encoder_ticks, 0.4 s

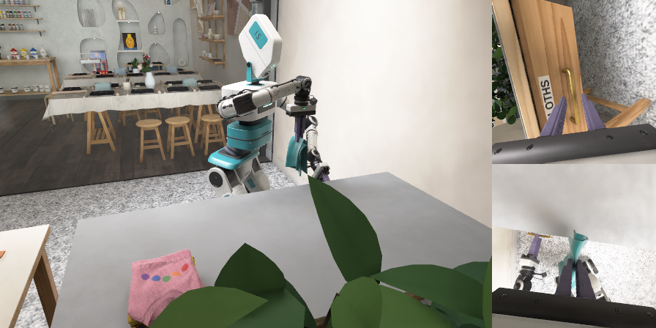R joints 111 43 -89 107 109 -100 105, 414 -182 1002, 0 0 -100, -64 -77 0, 9. L joints 48 28 -91 88 -6 -27 -20, 551 -20 675, 65 -55 -53, -41 34 -85, 35. Torso joints 290. Base. Camera 957 -1551 1478, -48 79 -38, 85 52 0
3307,2543,1039,3261,3289,905,3240,9,2598,2369,1016,3050,1985,1741,1824,35,290,0,0,2048

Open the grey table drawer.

3308,2543,1039,3261,3289,905,3242,5,2599,2324,1018,2980,1987,1767,1823,35,290,0,0,2048
